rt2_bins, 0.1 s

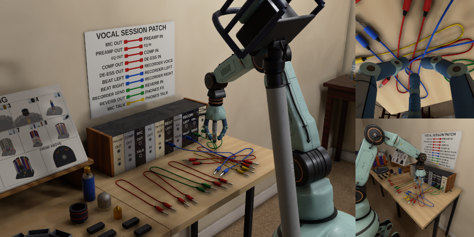R 442 -119 104, 0 0 -100, 59 -81 0, 23, tips 0 -19 146, 16 10 146, -17 10 146. Base. Camera -597 1187 782, 65 -68 -33, -72 -69 0

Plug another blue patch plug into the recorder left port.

0 121 134 124 127 128 91 214 128 128 128 128 128 128 128 128 128 128 128 128
